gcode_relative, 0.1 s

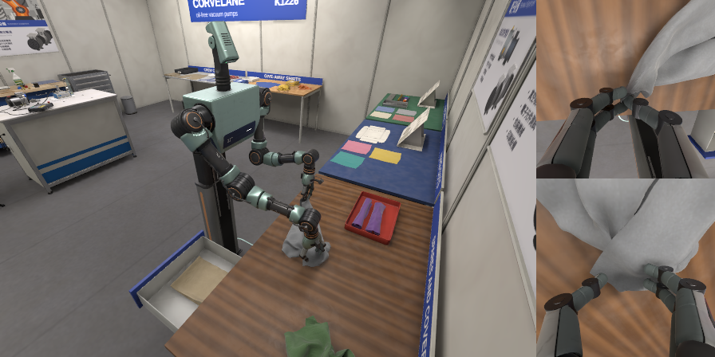R 582 -100 842, 7 16 -99, 40 90 17, 49, tips 0 -34 145, 12 33 147, -12 32 147. L 405 183 915, 2 -8 -100, -5 -100 8, 0, tips 0 6 144, 12 -6 146, -12 -5 145. Base. Camera 822 -794 1716, -47 69 -55, 83 56 -2

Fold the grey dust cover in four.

T1 G91 G1 X0.2 Y0.0 Z-4.4 A0.0 B0.0 C0.0 S50.0
